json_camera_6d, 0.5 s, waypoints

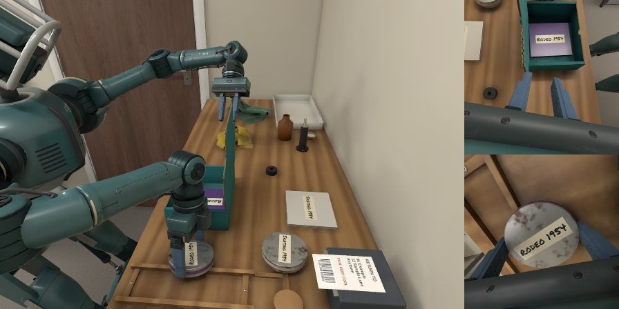R -92 223 635, 0 95 32, 26 -31 91, 98. L -14 -114 873, -12 98 -13, -94 -7 32, 30. Base. Camera 539, -2 -86 -50
{"right": {"position": [-0.092, 0.223, 0.635], "rotation": [-0.965, -0.088, 0.247, 0.262, -0.310, 0.914], "gripper": 0.098}, "left": {"position": [-0.014, -0.114, 0.873], "rotation": [-0.305, -0.164, -0.938, -0.945, -0.073, 0.320], "gripper": 0.030}, "base": [0.000, 0.000, 0.000]}

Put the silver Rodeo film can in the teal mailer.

{"right": {"position": [-0.091, 0.223, 0.635], "rotation": [-0.965, -0.087, 0.248, 0.262, -0.309, 0.914], "gripper": 0.088}, "left": {"position": [0.009, -0.110, 0.866], "rotation": [-0.091, -0.241, -0.966, -0.994, -0.035, 0.103], "gripper": 0.030}, "base": [0.000, 0.000, 0.000]}
